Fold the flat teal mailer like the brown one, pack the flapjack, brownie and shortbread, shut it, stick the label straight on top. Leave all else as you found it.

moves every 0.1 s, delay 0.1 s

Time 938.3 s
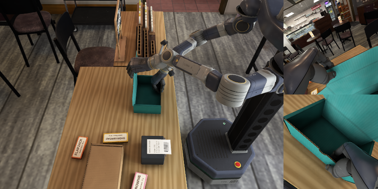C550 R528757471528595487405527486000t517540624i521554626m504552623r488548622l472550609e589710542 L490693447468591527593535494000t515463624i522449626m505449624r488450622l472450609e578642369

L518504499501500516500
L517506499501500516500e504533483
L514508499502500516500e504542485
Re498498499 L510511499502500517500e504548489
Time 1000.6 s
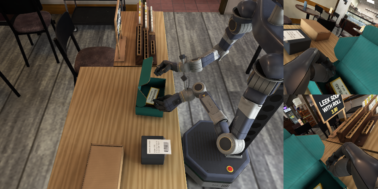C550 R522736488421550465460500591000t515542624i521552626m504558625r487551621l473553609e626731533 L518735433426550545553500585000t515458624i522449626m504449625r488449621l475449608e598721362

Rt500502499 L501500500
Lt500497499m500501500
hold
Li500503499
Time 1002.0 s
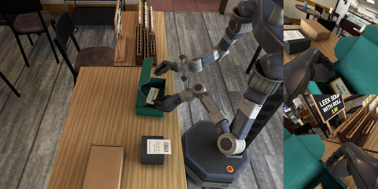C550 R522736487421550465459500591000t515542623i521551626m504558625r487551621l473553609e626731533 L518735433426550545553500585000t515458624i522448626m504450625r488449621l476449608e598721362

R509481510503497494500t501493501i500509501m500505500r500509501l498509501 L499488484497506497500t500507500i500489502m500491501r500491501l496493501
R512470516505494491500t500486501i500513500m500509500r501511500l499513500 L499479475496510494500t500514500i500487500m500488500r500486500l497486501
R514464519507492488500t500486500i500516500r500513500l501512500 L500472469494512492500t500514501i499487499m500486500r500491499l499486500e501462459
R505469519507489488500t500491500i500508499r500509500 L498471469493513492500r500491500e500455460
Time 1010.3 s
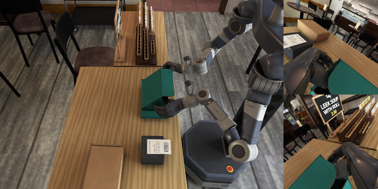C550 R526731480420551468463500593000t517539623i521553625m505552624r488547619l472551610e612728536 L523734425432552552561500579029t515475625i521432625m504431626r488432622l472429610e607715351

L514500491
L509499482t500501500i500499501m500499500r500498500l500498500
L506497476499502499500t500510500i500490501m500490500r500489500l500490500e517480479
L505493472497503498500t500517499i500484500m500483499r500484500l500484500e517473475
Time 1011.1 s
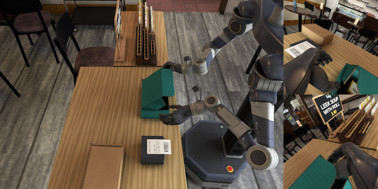C550 R526731480420551468463500593000t517539623i521553625m505552624r488547619l472551610e612728536 L530730412443563554570503571064t515494624i521415625m504415626r488415622l472413609e611694334

L498485499489512492500
Rt497535481m499492496r501496498 L498485499489511492500
L498485499489511492500e475446495
L499485500489512491500e478444499
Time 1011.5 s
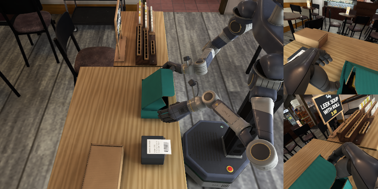C550 R526731480420551468463500593000t516539623i521553625m504551624r488547619l472551610e612728536 L529724411462577550582504557062t515492624i521415625m504415626r488415622l472412609e601673330

Re501499501 L499485500489512491500e483447502
L499486500489511492500e486449505
L500486506490512496500e486459510
L501486514491513500500
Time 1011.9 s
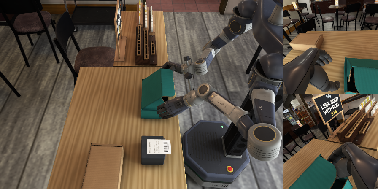C550 R526731480420551468463499593000t516539624i521553625m503551624r488546619l472551610e612728536 L529718411480589541591502541062t515492624i521415625m504415626r488415622l472412609e594651332

L502487520492513503500
L504487524492514506500
L504487526492515507500e484503508
L504487526492515507500e484504508
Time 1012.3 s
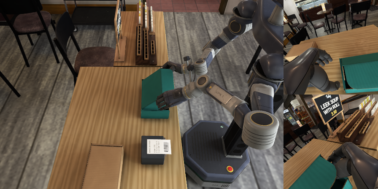C550 R526731480420551468463500593000t516539624i521553625m503551624r488546619l472551610e612728536 L530712420482593533597511520062t515492624i521415625m504415626r488415622l472412609e587647336

L504487526493514507500e484502508
L504487526493514507500e483504511
L502490528493515506500e482502511
L500493530494516505500
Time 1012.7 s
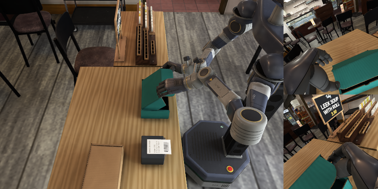C550 R526731480420551468463500593000t516539624i521553625m503551624r488546619l472551610e612728536 L531707431480594526597522496062t515492624i521415625m504415626r488415622l472412609e579648341

Rt496535481i497476487m501494497 L495497534496516504500
L490500538497517502500e476498523
L490503534498515501500e480496520
L493502526499511501500
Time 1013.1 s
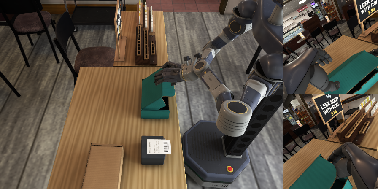C550 R526731480420551468463500593000t516539624i522553625m503551624r488546619l472551610e612728536 L528706446482595525592526470062t515492624i521415625m504415626r488415622l472412609e570646350

L496501515500506500500
hold
hold
L506508499500495500500
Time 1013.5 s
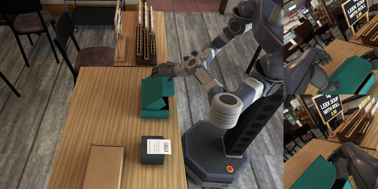C550 R526731480420551468463500593000t516539624i522553625m504551624r488546619l472551610e612728536 L526707452484595526589525463062t515492624i521415625m504415626r488415622l472412609e568646352

L510516500500491500500
L510519501500492501500
Rt498527488i497481491m501495498r501497498 L508517501500494501500e491517508
Rt498510496i499494497m500499499r500499500 L505512500
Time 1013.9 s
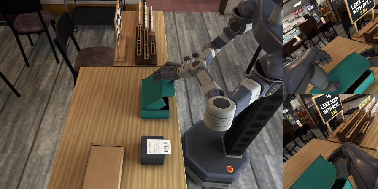C550 R526731480420551468463500593000t516539624i522553625m504551624r488546619l472551610e612727537 L529713452480595524592526472061t514491624i521415625m504415626r488415622l472412609e564654355

Rt500499500i500501500m500501500r500501500l500501500
Rt499499499i500503500m500503500r500503500l500503500 Lt503504501
Rt499498499i500504500m500504500r500504500l500504500 Lt504504501
Rt500497499i500504500m500505500r499505500l500505500 Lt504504501
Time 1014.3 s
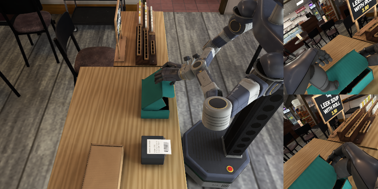C550 R526732480420550467462500592002t516536624i522554625m504552624r488547619l472552610e613727538 L530715452481595524593526473060t513490624i521415625m504415626r488415622l472412609e563655356

Rt500490500i500511500m500512501r500511501l500515500 Lt503503500
Rt500489500i499509500m500511501r500510501 L502501500
Rt500490501r500512502
Rt500493500r500509502l501504499 Lt502500500
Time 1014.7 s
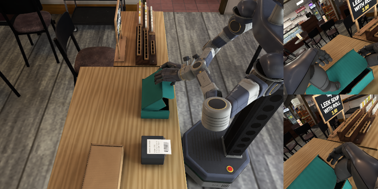C550 R526732480421551467462500592023t515526624i522565625m504564625r488559620l472567610e612727537 L530715452481595524593526474064t515494624i521415625m504415626r488415622l472412609e563655355

Rm500501500 Lt502499500
Rt500498500l500501500 Lt502498500
hold
Rt500501501 Lt501497500
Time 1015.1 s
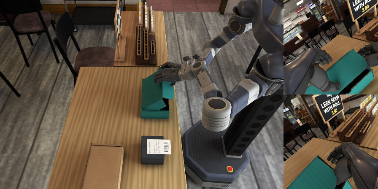C550 R526732480421551467462500592028t514523624i521566625m504566625r488567622l472569609e612727537 L530715451481595524593526474064t516494624i521415625m504415626r488415622l472412609e563655355

hold
R501500500t501502500 Lt501497500
R501501500t501502500
R501502500 Lt500497501
R501502500t501501500
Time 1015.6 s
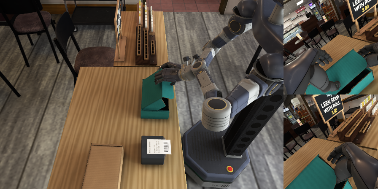C550 R526733480421551467462500592025t515525624i521566625m504566625r488567622l472569609e613727537 L530715452480595524593526474061t516491624i521415625m504415626r488415622l472412609e563656355

R501501500
R503501500t501501500
R510502500 Lt499499500
R517502500 Lt499499499
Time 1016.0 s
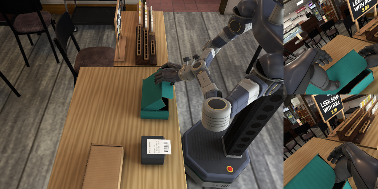C550 R527733480421552467462500592025t515526624i521566625m504566625r488567622l472569609e613727537 L530715452480595524593526474061t516491625i521415625m504415626r488415622l472412609e563656355

R521502500t500501500
R520501502 Lt499500499
R515500510
R511499520t499497500i500503500m500503500r500503500l500503500
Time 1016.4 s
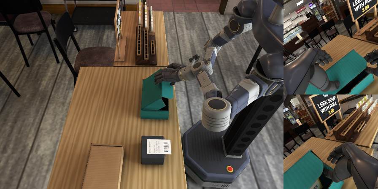C550 R536734482421551467462500593024t516527624i521566625m504566625r488567622l472569609e615724543 L530715451480595524593526474061t516491624i521415625m504415626r488415622l472412609e563656355

R509497527501497498500
R508496527503494496500
R504495520505491493500 Lt499501501
R500494511506488491500
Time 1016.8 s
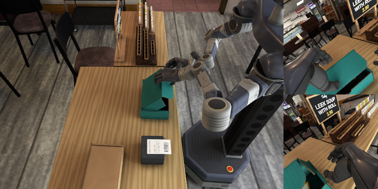C550 R539733492425556464456499590030t515524624i521569625m504569625r488570622l472572609e616716554 L530715452480595524593526474061t515491624i521415625m504415626r488415622l472412609e563656355

R497494506506486490500e494476523
R497494505507486490500e492474521 Lt499501500
R497493505507486490500e493472519
R497493506507486490500e493469518
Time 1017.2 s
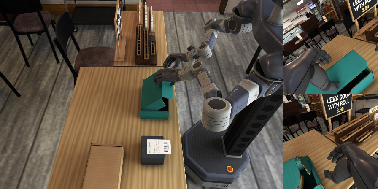C550 R538731494443570457439498579030t515524624i521569625m504569625r488570622l472572609e615705565 L530715452480595524593526474062t515492625i521415625m504415626r488415622l472412609e563656355

R498494505507485489500e491467517
R498494505507485489500e489464516 L501500500
R497495505506486490500e489462513
R497495504506487491500
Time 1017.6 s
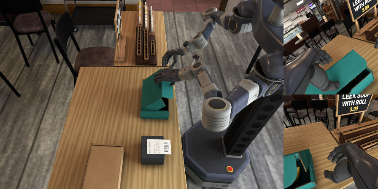C550 R537729497465582455422502563030t515524624i521569625m504569625r488570622l472572609e611691572 L530715452480595524593526474062t514491625i521415625m504415626r488415622l472412609e563656355

R499496502504492494500 Lt500501499
hold
hold
R501500500
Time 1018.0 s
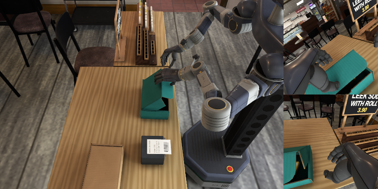C550 R537728498476586456417505555030t515524624i521569625m504569625r488570622l472572609e608681575 L530715452480595524593526474062t514492624i521415625m504415626r488415622l472412609e563656356

Lt501500500
hold
Lt501500501
L501501500
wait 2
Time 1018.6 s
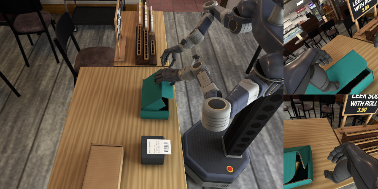C550 R537728498476586456417505556030t515524624i521569625m504569625r488570622l472572609e608681575 L530716452480595524593526474062t515492625i521415625m504415626r488415622l472412609e563656356

hold
R499497502503494496500
R498495504506488491500
R497495504507486490500
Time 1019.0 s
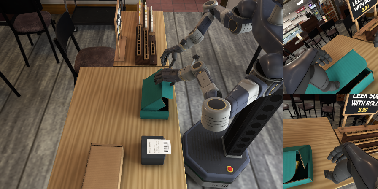C550 R537728498479588457415506553030t515524624i521569625m504569625r488570622l472572609e608678575 L530716452480595524593526474062t515492625i521415625m504415626r488415622l472412609e563656356

R496495504506486490500
R495495503506486492500
R493496502506485495500e489477497
R490497499505484499500e490485497 Lt500499500
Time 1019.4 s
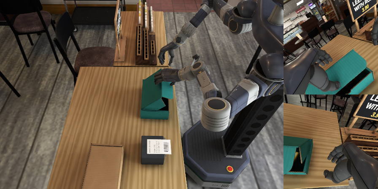C550 R535726501503594465406515532030t515524624i521569625m504569625r488570622l472572609e601662575 L530716452480595524593526474062t515492625i521415625m504415626r488415622l472412609e563656356

R487499497504484502500e492493496
R485500496504483504500e491495496
R485500496504482504500
R485500496504482504500
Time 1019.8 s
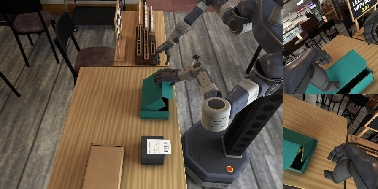C550 R529726500509596473401511508030t515524624i521569625m504569625r488570622l472572609e598659574 L530716452480595524593526474062t515492625i521415625m504415626r488415622l472412609e563656356

R485500496504482504500 Lt500499499
R485500496504482504500
R485500496504482505500
R485500496503482505500
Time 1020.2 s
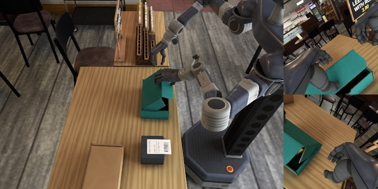C550 R522726498509598481402506481030t515524624i521569625m504569625r488570622l472572609e593659571 L530716452480595524593526474062t515492624i521415625m504415626r488415622l472412609e563656356

R485500496504482504500
R486500496504482504500e487505493
R486500496504482504500e488506493 Lt500500501
R486500497504482505500e487511491
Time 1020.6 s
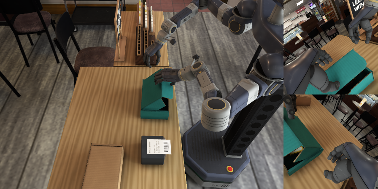C550 R515727497508599489411502455030t515524624i521569625m504569625r488570622l472572609e589662569 L530716452480595524593526474062t515492624i521415625m504415626r488415622l472412609e563656356

R486500497504482505500e489513492
R485500496504482504500e487513490
R486501495504482504500e485511488
R486502493503483504500
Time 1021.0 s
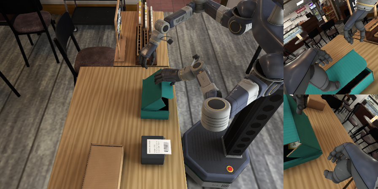C550 R508727496504600495424500435030t515524624i521569625m504569625r488570622l472572609e585666566 L530716452480595524593526474061t515491625i521415625m504415626r488415622l472412609e563656356

R486502489502483504500
R487504482501482505500
R488506475500482505500
R488507472499482504500
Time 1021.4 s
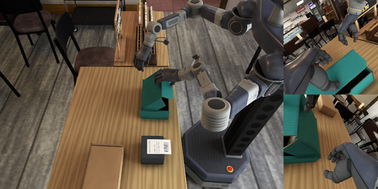C550 R502728491498600499444498417030t515524624i521569625m504569625r488570622l472572609e578671559 L530716452480595524593526474061t515491625i521415625m504415626r488415622l472412609e563656356

R487507471498482504500e480513472
R488508471498482505500e480510470
R489508472499483505500
R491505477499486504500
